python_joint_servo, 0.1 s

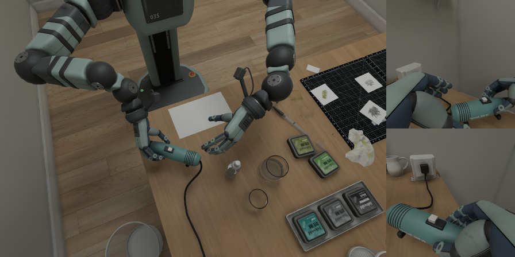R joints 83 50 105 111 64 41 15, 588 -165 81, 41 58 -70, 75 -65 -9, 35, tips 12 20 104, 17 67 106, 3 68 105, -10 70 102. L joints 108 17 56 59 -4 -42 -18, 624 -38 171, -34 -66 -66, -83 55 -12, 79, tips 13 6 105, 18 -85 106, 3 -86 105, -11 -86 102. Torso joints 552. Camera 804 -156 668, -38 15 -91, 37 93 0
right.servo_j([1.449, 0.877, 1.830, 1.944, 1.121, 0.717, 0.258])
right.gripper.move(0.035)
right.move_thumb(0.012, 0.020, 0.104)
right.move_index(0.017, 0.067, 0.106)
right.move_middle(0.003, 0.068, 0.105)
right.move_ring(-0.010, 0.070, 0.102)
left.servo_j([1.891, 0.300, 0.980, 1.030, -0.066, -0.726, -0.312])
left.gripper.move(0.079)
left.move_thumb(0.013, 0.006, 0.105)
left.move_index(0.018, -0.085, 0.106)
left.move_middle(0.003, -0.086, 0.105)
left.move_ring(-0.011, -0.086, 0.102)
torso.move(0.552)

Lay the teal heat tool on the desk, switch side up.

right.servo_j([1.459, 0.790, 1.794, 1.898, 1.223, 0.796, 0.404])
right.gripper.move(0.020)
right.move_thumb(0.016, 0.051, 0.091)
right.move_index(0.017, 0.047, 0.102)
right.move_middle(0.003, 0.056, 0.103)
right.move_ring(-0.010, 0.065, 0.102)
left.servo_j([1.956, 0.424, 0.962, 1.154, -0.072, -0.742, -0.314])
left.gripper.move(0.081)
left.move_thumb(0.012, 0.010, 0.104)
left.move_index(0.018, -0.089, 0.104)
left.move_middle(0.003, -0.089, 0.105)
left.move_ring(-0.011, -0.090, 0.102)
